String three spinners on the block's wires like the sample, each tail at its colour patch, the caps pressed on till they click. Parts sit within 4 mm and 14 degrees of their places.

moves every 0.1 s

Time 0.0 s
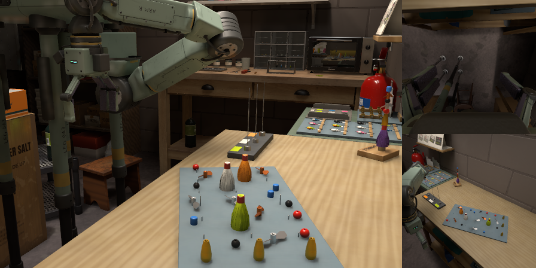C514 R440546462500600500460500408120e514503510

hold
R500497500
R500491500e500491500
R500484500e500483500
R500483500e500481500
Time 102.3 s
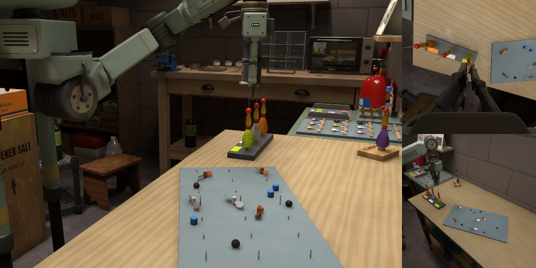C514 R532527492500600500496500400007e470501548

R500509500
R500513500
R500518500
R500522500
R500522500
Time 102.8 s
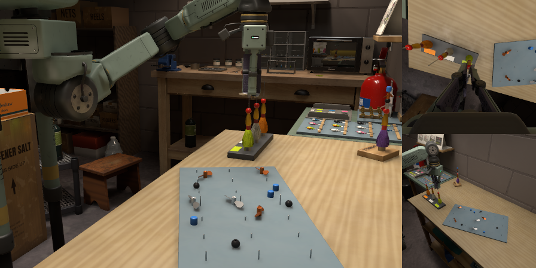C514 R532535492500600500496500400007e470505550

R500517499
R500511500500500500515
R500506500
hold
hold
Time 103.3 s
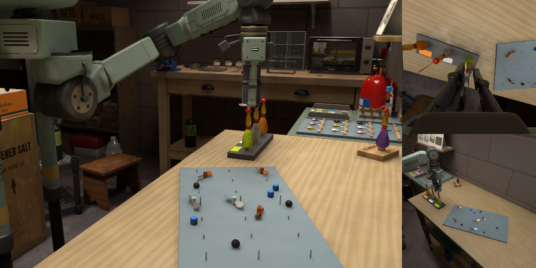C514 R532540492500600500496500400022e470508551

hold
hold
R500495500
R500490500
R500484500
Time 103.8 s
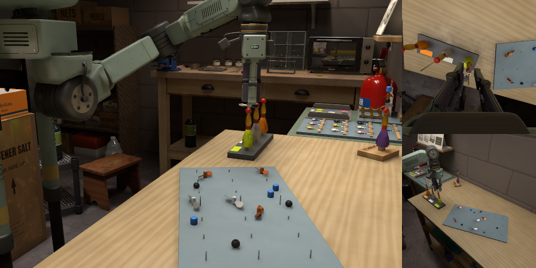C514 R532538492500600500496500400022e470507551

R500479500
R500477500
R500479499500499500500
R498485495500493500500
R496491490500487500500e497486494
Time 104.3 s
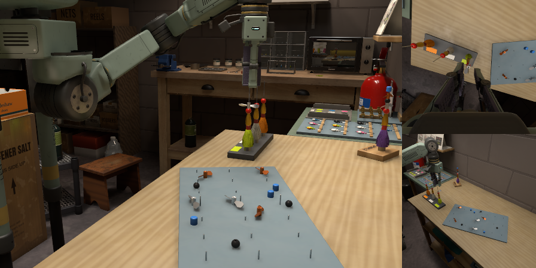C514 R532528491500600500500500400022e470502548

R492496483500483500500
R489500478500481500500
R487503472500480500500
R486504469500479500500
R486505468500480500500
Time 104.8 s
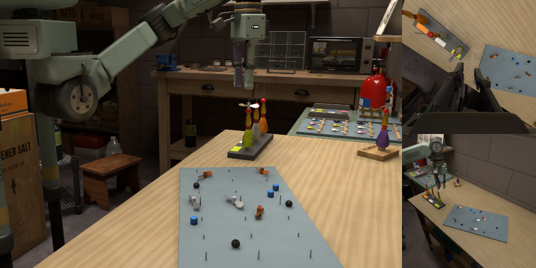C514 R526528479500600501533500406022e470495544

R486507468499480501500e510499491
R486508469499480501500e512501491
R487508469499480500500e514503491
R486508469500480500500e514502489
R486508469500480500500e517506488
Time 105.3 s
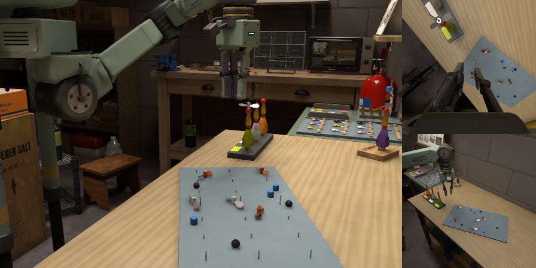C514 R519532463500600500564500423022e476494538

R486510470500480500500e517507487
R487510470499480500500e517507486
R486511469499479500500e517506484
R487510470500480500500e514501483
R486511470500480500500e516504482
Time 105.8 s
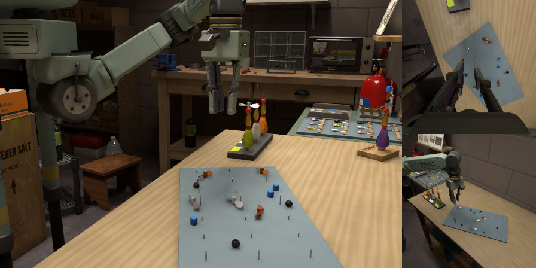C514 R512537447500600500587500451022e484496530

R486512470500480500500e517505481
R487513470499480500500e519510481
R487514471499479500500e516506480
R487515471499479500500e514504479
R487515472500480500500e515507478
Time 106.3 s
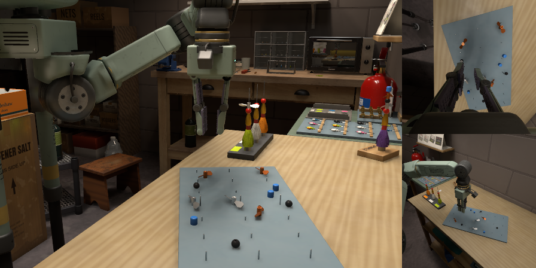C514 R505544432500600500599500486022e493499520

R488517472500481500500e513505477
R488518474500480500500e513508478
R489520475499480500500e514512479
R489522477499480500500e511509481
R492522482500480500500e508507484
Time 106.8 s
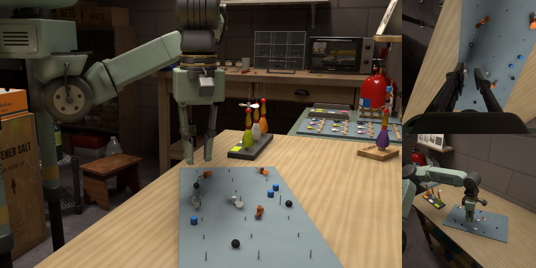C514 R499554418500600500598500521022e499503508

R493520486500480500500e510515487
R496518491499483500500e509516492
R498516496499487500500
R499511498500492500500
R500507499
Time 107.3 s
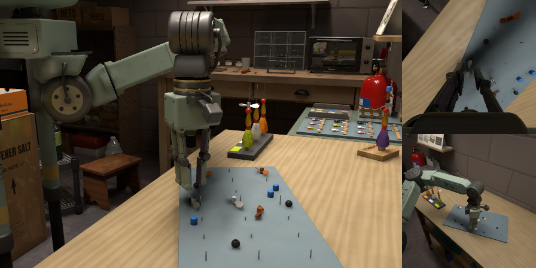C514 R497563414500600500589500546022e503508504

hold
hold
R500500500
hold
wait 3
R499507500
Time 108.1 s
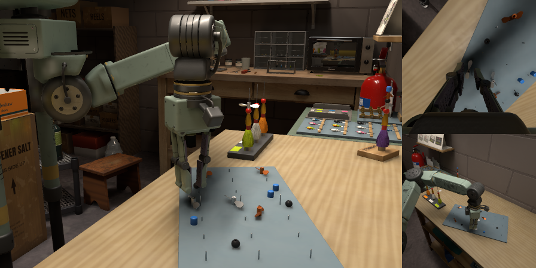C514 R497564414500600500588500547022e503508504

R499513500
R499515500
R500511500500501500478
R500506500
R500502500
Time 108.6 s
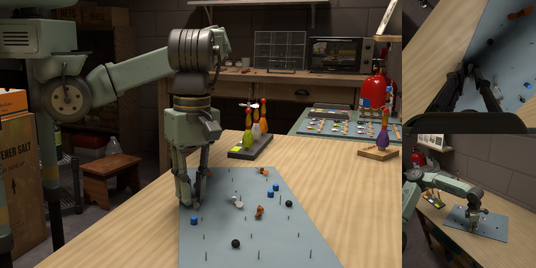C514 R497570414500600500589500546018e504510504

R500501500
hold
hold
hold
hold
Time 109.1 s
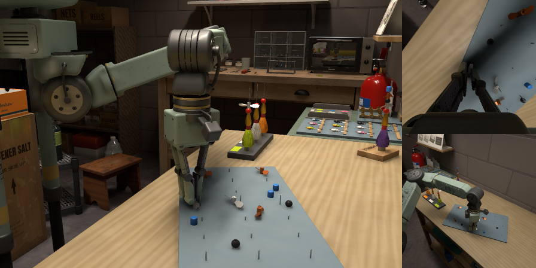C514 R497570414500600500589500546007e504510504

R500495500
R501489500
R501480502500503500500
R502475505500506500500
R505470511500511500500
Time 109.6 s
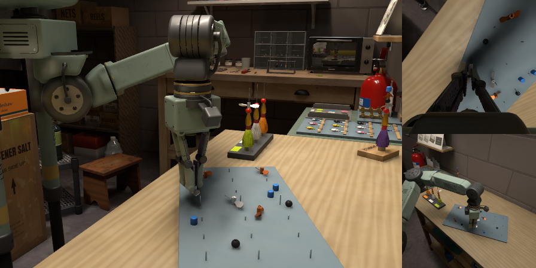C514 R498562415500600500591500542007e502508505

R507469516500516500500
R509470520500519500500
R510472523500519500500
R512475527501519500500
R513477529501519500500
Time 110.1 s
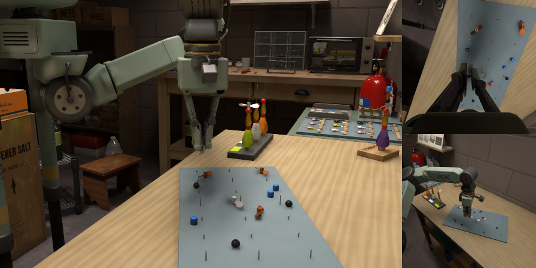C514 R502549424500600499599500515007e499507514

R514479530501519500500
R513481530501519500500e487495522
R514482532501519500500e486494522
R515483533500519500500e483492524
R515486532500519501500e483493523
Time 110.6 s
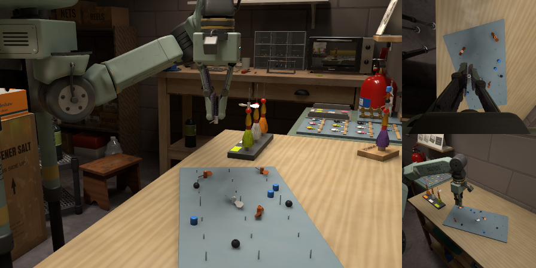C514 R509537442500600500597500478007e493506525

R515486533500520500500e481490522
R515486533501519500500e482492520
R514488533501519500500e486498518
R515490534500519500500e484497518
R515490534500519500500e483496517
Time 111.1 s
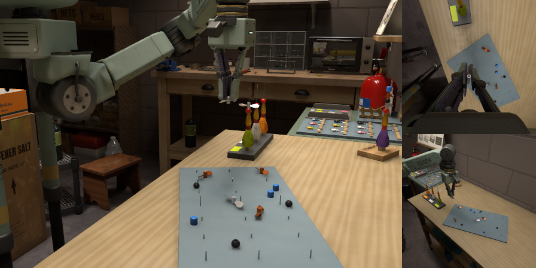C514 R517531459500600500584500446007e484504536

R515490535500519500500e481492515
R515490534501519499500e484496514
R516492534501519499500e487498512
R516493534500519500500e486497511
R516493535500519500500e485495510
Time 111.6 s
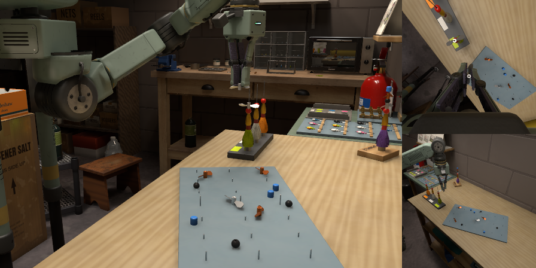C514 R525526477500600499561500421007e476502543

R516493536501520499500e484492509
R515495535501519499500e489497508
R515496535500519500500e490498507
R516497535500519500500e490497506
R516498535501519500500e493500505
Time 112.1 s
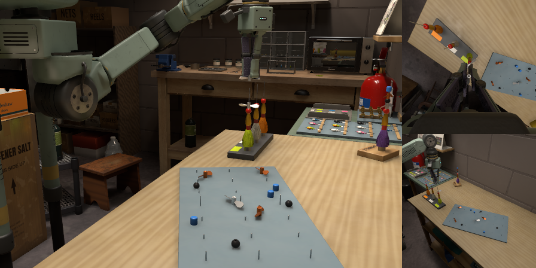C514 R532523494499600499533499406007e470500547

R515499533501520499500e498506505
R513502529500519499500e497503504
R510504523500517500500e493497503
R508505518501515500500e495498502
R505505510501509499500
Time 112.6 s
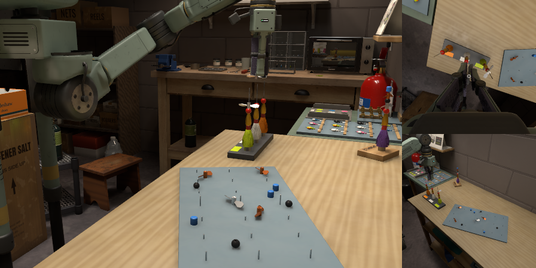C514 R539524509499600500501500400007e468500549

R503505505
R501503502
R500502500
hold
hold
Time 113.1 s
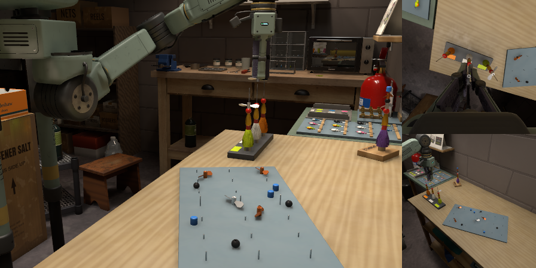C514 R540526511500600500496500400007e467502550

hold
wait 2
R500503500
R499506500
R499508500
R500509500
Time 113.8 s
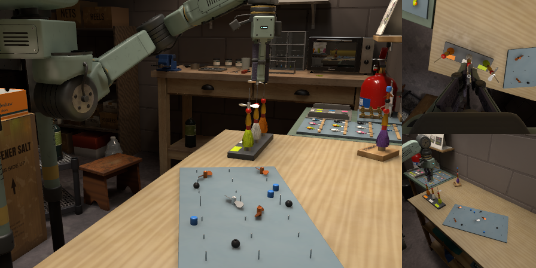C514 R540528511500600500496500400007e467503551

R500513501
R500518501
R500521500
R500521500
R500518500
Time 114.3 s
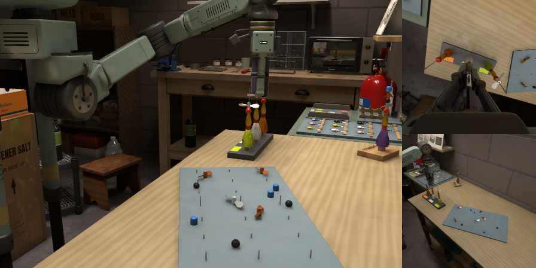C514 R540538511500600500496500400007e467507553

R500512500499500500515
R500506500
hold
R500500500
hold
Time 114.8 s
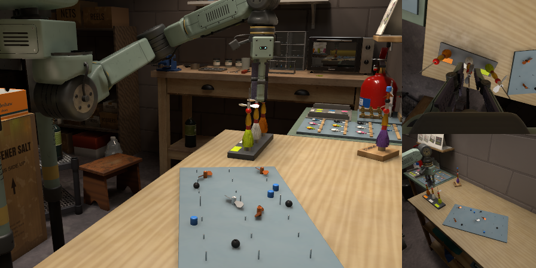C514 R540540511500600500496500400022e466509554

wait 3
R500495500
R500490500
R500483500
R500479500
R500477499
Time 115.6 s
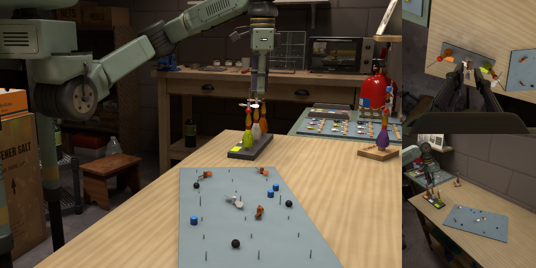C514 R540534511500600499496499400022e467506553

R499479499501499500500
R499484494501493500500
R497489488500486500500
R495494480500482500500
R493496473500481500500
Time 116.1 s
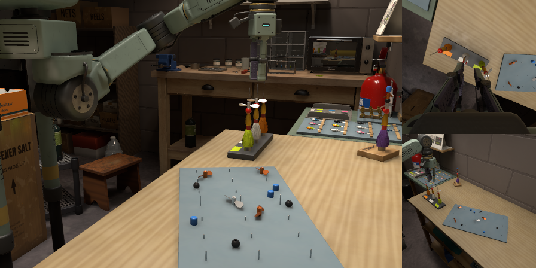C514 R539527507500600500509500400022e467501549

R492498468500481500500e501486491
R491500466499481500500e501485490
R490501466499481501500
R491501465500480501500
R492502466500480500500e507492489
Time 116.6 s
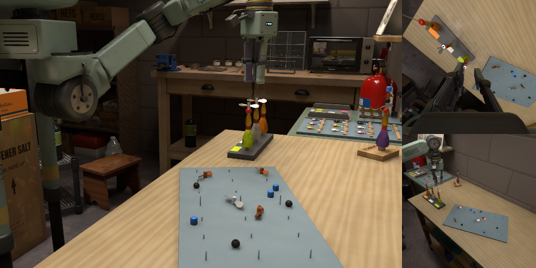C514 R534526489500600500546500411022e469493544

R491502466500481500500e511500491
R491503466499481500500e512501490
R491504466499481500500e513502490
R491505466500480500500e515503489
R491505466500480500500e514500487
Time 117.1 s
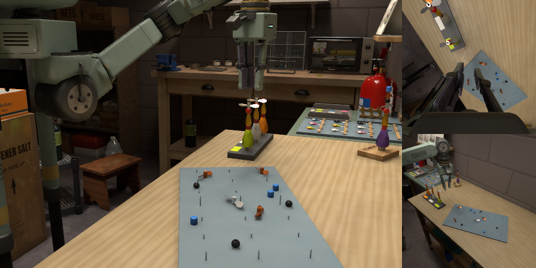C514 R529528471500600500574500432022e475493538

R492506467500481500500e515503486
R491506466499480500500e516504485
R491508466499480500500e519509485
R491508467500481500500e517505484
R491509467500481500500e516503482
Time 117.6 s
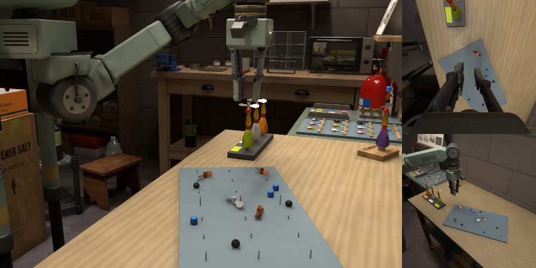C514 R525532453500600500593500462022e484495530

R492510468500480500500e516506482
R492511467499480500500e515505481
R492512468499480500500e515506480
R491512469500481500500e516508480
R492515469500481500500
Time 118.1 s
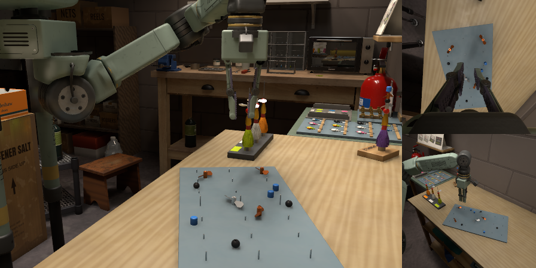C514 R521537438500600500600500493022e492498519

R492517470500481500500e511503480
R492518471499480500500e514510480
R493519472499481500500e513511481
R493522474500481500500e510506482
R494525477500480499500e509507484
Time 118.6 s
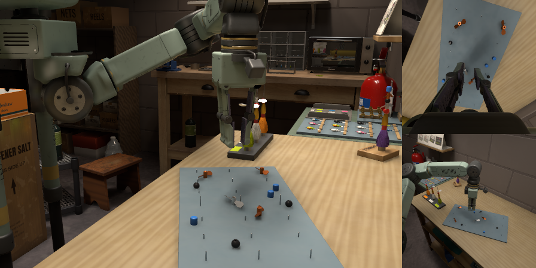C514 R517547422500600501595500531022e498501509

R495527480499480499500e512517486
R497526486499481500500e510517491
R497524491500481500500e506510494
R498520495500483500500e502504497
R499517497499487500500
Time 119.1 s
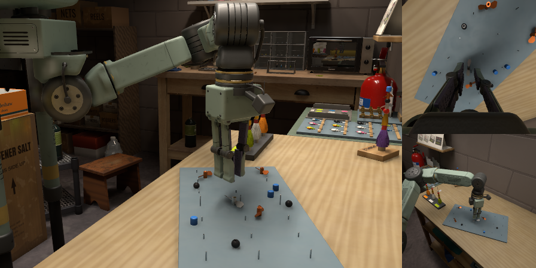C514 R515560415500600500579500561022e502507504

R500512499499492500500
R500507500
R500503500
R500502500
hold
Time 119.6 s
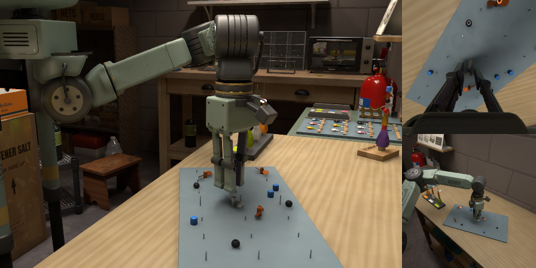C514 R515564415500600500575500567022e502508504

hold
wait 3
R500506500
R500513499
R500515499
R500511500500500500478
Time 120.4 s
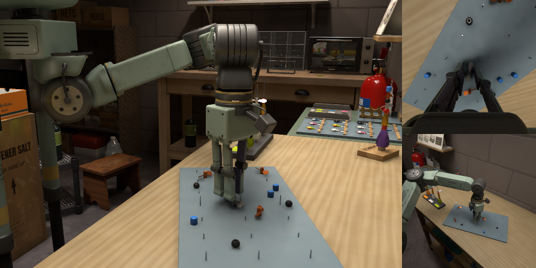C514 R515568414500600500575500566022e503509504

R500506501
hold
hold
hold
R500495500
